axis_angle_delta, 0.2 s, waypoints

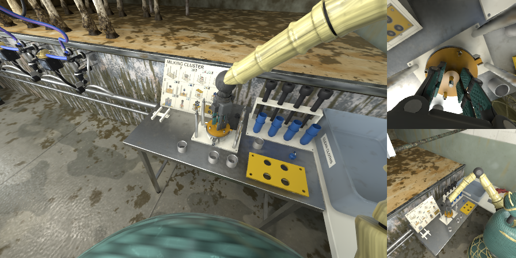R 691 -69 101, 0 0 -100, -87 -50 0, 35. Camera 131 7 623, 70 7 -71, 10 -100 0

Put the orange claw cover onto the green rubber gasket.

position: 0.0 0.0 0.0; gripper: 4.2
